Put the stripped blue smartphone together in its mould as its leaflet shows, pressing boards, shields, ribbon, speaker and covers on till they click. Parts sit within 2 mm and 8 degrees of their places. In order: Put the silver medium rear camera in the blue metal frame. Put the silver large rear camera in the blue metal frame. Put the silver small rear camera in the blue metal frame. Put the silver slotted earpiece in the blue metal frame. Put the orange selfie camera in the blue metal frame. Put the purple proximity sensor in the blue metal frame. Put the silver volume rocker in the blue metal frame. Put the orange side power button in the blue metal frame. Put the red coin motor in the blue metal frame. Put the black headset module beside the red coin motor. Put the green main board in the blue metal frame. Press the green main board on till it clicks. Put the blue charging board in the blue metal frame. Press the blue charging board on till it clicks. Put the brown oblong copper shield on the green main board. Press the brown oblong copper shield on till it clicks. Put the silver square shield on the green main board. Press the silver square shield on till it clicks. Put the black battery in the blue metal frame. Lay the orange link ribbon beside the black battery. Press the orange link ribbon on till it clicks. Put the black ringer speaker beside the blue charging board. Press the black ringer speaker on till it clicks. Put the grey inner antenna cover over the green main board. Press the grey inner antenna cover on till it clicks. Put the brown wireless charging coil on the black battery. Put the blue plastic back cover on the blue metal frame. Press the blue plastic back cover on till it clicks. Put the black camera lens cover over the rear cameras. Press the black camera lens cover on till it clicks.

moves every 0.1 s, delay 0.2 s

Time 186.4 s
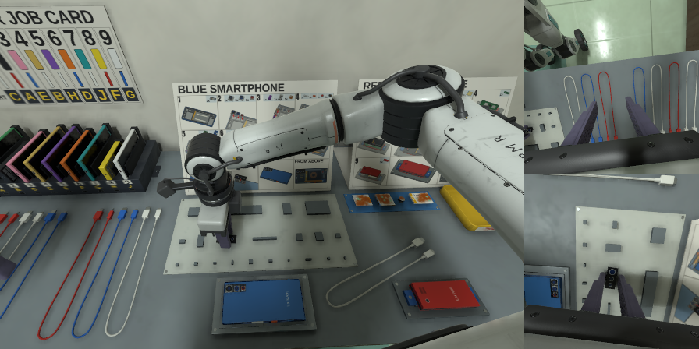C547 R478632320501600501503499600027e549541319 L391595285500600500400500493060e366527214

hold
R500500500500500500497
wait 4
R500497500
R500494498
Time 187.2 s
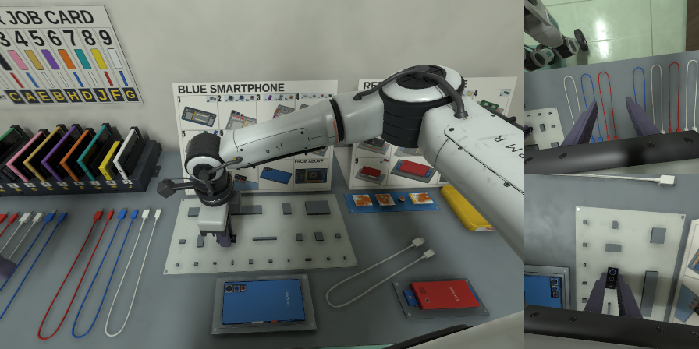C547 R478632320501600501503499600021e549541319 L391595285500600500400500493060e366527214

R503490490500499500500
R506488480500498500500
R509490469500497500500
R512493460499497500500
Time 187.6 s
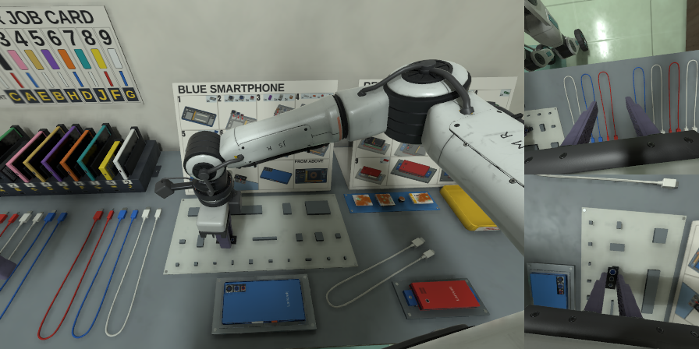C547 R479628316500600501502499600021e551539319 L391595285500600500400500493060e366527214

R513497456499497500500
R512499458500497500500
R510502466
R507504476499498499500
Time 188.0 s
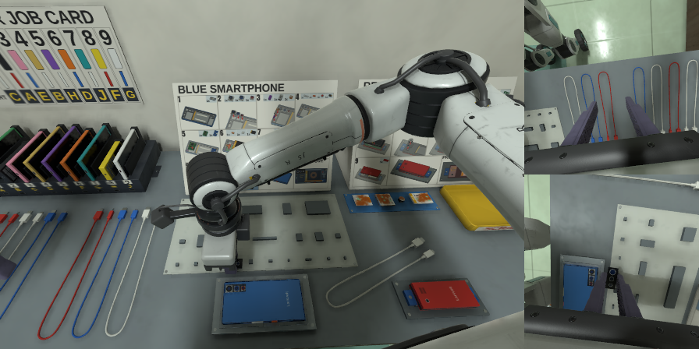C547 R484626298500600501497499600021e553537319 L391595285500600500400500493060e366527214

R504506487499498499500
R502506496
hold
R500501500
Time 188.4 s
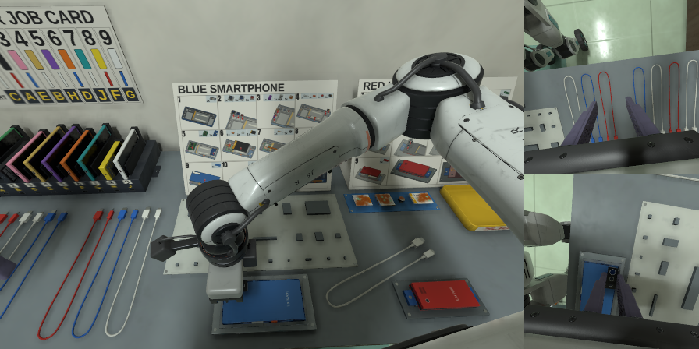C547 R486628292501600501495499600021e552538319 L391595285500600500400500493060e366527214

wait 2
R499501500
R499503499
hold
R500502500
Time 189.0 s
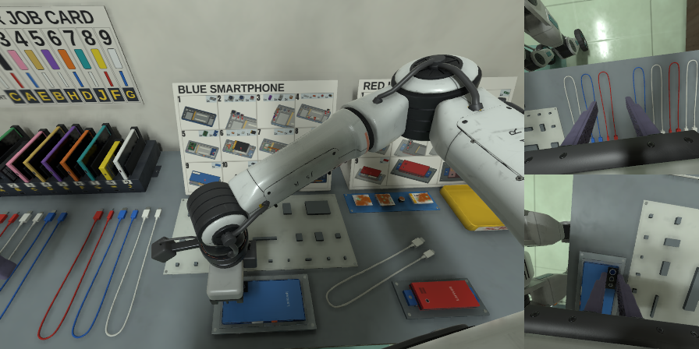C547 R486629291501600501495499600021e552539319 L391595285500600500400500493060e366527214

hold
R500500500500500500504
hold
hold
